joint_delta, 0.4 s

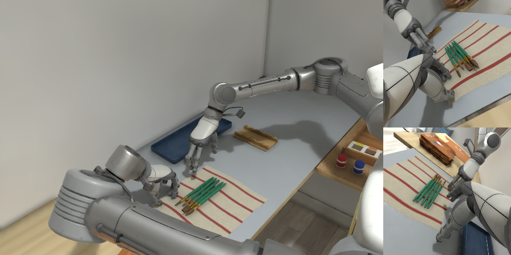R joints 70 62 -70 99 112 -55 -44, 642 -196 61, 0 0 -100, 7 100 0, 102, tips 9 -8 133, 24 111 135, 5 107 136, -11 43 71. L joints 91 34 -117 71 -17 38 94, 655 -9 16, 0 0 -100, 7 100 0, 31, tips 15 -27 134, 25 -74 136, 7 -75 135, -11 -43 71. Torso joints 642. Base. Camera 91 482 747, 56 -63 -54, -76 -64 -5

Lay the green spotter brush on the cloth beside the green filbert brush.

R496499499498498502498490t501507501i501492501m502495500r500500500 L500499498499499499501501t500500500i500499500m500500501r500500500 B500500500
